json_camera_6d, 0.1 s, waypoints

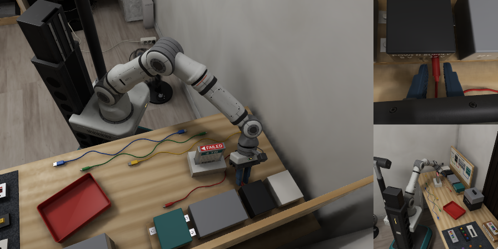R 210 215 946, -5 94 35, -89 12 -45, 23. Base. Camera 940, 9 -54 -84
{"arm": {"position": [0.210, 0.215, 0.946], "rotation": [0.461, 0.328, -0.825, -0.886, 0.122, -0.447], "gripper": 0.023}, "base": [0.000, 0.000, 0.000]}

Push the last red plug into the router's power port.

{"arm": {"position": [0.211, 0.205, 0.939], "rotation": [0.459, 0.326, -0.826, -0.887, 0.122, -0.445], "gripper": 0.023}, "base": [0.000, 0.000, 0.000]}
